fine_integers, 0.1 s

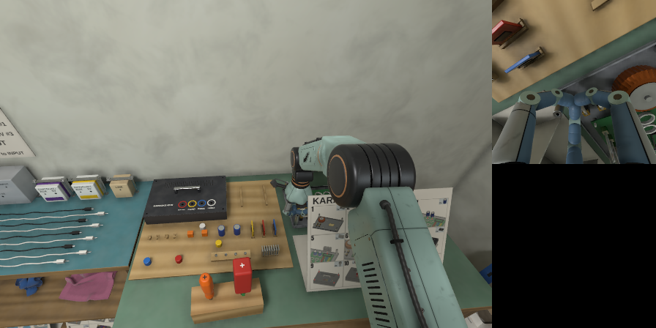R 598 18 46, -6 -1 -100, 57 -82 -3, 0, tips 0 -7 132, 8 4 132, -5 5 132. Base. Camera 55 209 762, 75 -1 -66, -2 -100 0
59761,1784,4595,-29901,-9307,955,0,0,-727,13187,785,401,13233,-541,486,13205,0,0,0

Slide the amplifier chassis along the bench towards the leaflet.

59160,1695,4595,-29895,-9322,958,0,0,-593,13073,481,349,13022,-338,298,13066,0,5,2
